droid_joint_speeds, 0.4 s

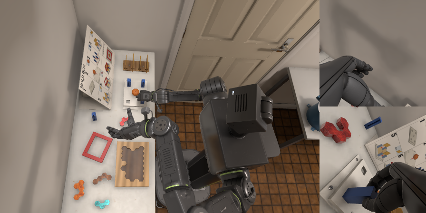R joints -32 18 12 120 -8 -54 8, 322 -403 76, -3 -42 -91, 99 -13 3, 16, tips 12 24 104, 19 53 105, 5 53 105, -9 36 47, -18 35 43. L joints 128 19 -97 115 -109 69 -10, 477 -91 569, 36 -78 -52, -77 -56 31, 81, tips 13 10 103, 18 -89 104, 3 -90 105, -11 -90 102, -24 -88 86. Torso joints 918. Base. Camera 487 237 1432, -17 -39 -91, -98 14 13

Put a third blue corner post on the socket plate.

[-0.02, 0.02, 0.02, 0.11, 0.04, -0.10, -0.02, 0.74, -0.006, -0.062, 0.022, 0.004, 0.036, 0.010, 0.001, 0.035, 0.012, 0.000, 0.000, 0.000, 0.000, 0.000, 0.000, 0.00, 0.00, 0.00, 0.00, 0.00, 0.00, 0.00, 0.00, 0.000, 0.000, 0.000, 0.000, 0.000, 0.000, 0.000, 0.000, 0.000, 0.000, 0.000, 0.000, 0.000, 0.000, 0.000, 0.000, 0.000, 0.000, 0.000]
